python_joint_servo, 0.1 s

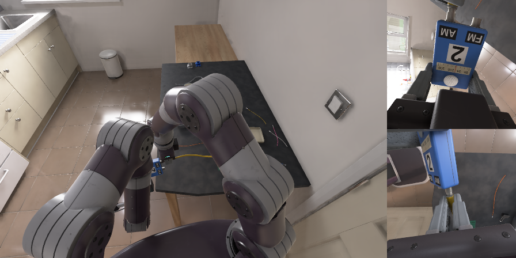R joints -26 23 17 104 -4 33 118, 415 -22 209, 7 -1 -100, 100 3 7, 11. L joints -34 32 38 134 29 -86 -73, 401 91 183, 90 -2 -43, -43 -7 -90, 64. Torso joints 780. Base. Camera 18 -21 833, 63 -17 -75, -26 -97 0
right.servo_j([-0.462, 0.399, 0.290, 1.819, -0.067, 0.577, 2.061])
right.gripper.move(0.011)
left.servo_j([-0.594, 0.556, 0.664, 2.341, 0.511, -1.493, -1.271])
left.gripper.move(0.064)
torso.move(0.780)
base.move(0.000, 0.000, 0.000)

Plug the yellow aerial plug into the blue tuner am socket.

right.servo_j([-0.478, 0.407, 0.288, 1.809, -0.053, 0.575, 2.064])
right.gripper.move(0.000)
left.servo_j([-0.598, 0.555, 0.662, 2.338, 0.505, -1.494, -1.274])
left.gripper.move(0.054)
